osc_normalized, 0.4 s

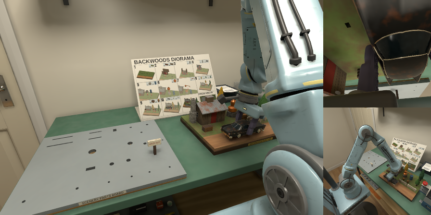R 420 -180 57, 0 21 -98, -100 -2 0, 51. Base. Camera -37 244 370, 88 -26 -39, -29 -96 -3

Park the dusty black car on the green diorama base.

[0.001, 0.000, -0.035, 0.000, 0.000, 0.000, -0.16, 0.000, 0.000, 0.000]
